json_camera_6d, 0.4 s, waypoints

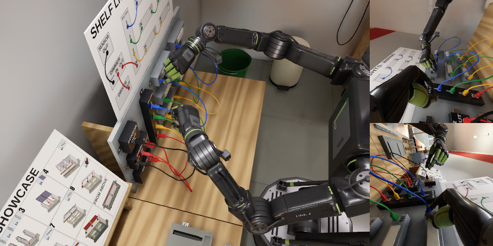R -68 -158 1068, -72 51 47, -15 54 -82, 0, tips 19 39 124, 16 59 126, 7 45 63, -10 43 55, -22 42 51. L -29 -11 946, -60 2 80, -22 96 -18, 7, tips 15 -31 124, 15 -63 126, 6 -43 75, -10 -40 66, -21 -39 60. Base. Camera 1066, -5 -60 -80
{"right": {"position": [-0.068, -0.158, 1.068], "rotation": [0.680, 0.663, 0.312, -0.153, 0.545, -0.824], "gripper": 0.000, "thumb": [0.019, 0.039, 0.124], "index": [0.016, 0.059, 0.126], "middle": [0.007, 0.045, 0.063], "ring": [-0.010, 0.043, 0.055], "little": [-0.022, 0.042, 0.051]}, "left": {"position": [-0.029, -0.011, 0.946], "rotation": [0.771, 0.290, 0.567, -0.224, 0.957, -0.185], "gripper": 0.007, "thumb": [0.015, -0.031, 0.124], "index": [0.015, -0.063, 0.126], "middle": [0.006, -0.043, 0.075], "ring": [-0.010, -0.040, 0.066], "little": [-0.021, -0.039, 0.060]}, "base": [0.000, 0.000, 0.000]}

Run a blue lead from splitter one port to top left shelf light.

{"right": {"position": [-0.067, -0.157, 1.069], "rotation": [0.673, 0.672, 0.310, -0.166, 0.545, -0.821], "gripper": 0.000, "thumb": [0.016, 0.063, 0.112], "index": [0.021, 0.031, 0.112], "middle": [0.007, 0.045, 0.063], "ring": [-0.010, 0.043, 0.055], "little": [-0.021, 0.041, 0.051]}, "left": {"position": [-0.031, -0.010, 0.947], "rotation": [0.772, 0.290, 0.566, -0.224, 0.957, -0.185], "gripper": 0.008, "thumb": [0.015, -0.030, 0.124], "index": [0.015, -0.063, 0.125], "middle": [0.006, -0.043, 0.075], "ring": [-0.010, -0.040, 0.066], "little": [-0.021, -0.039, 0.060]}, "base": [0.000, 0.000, 0.000]}
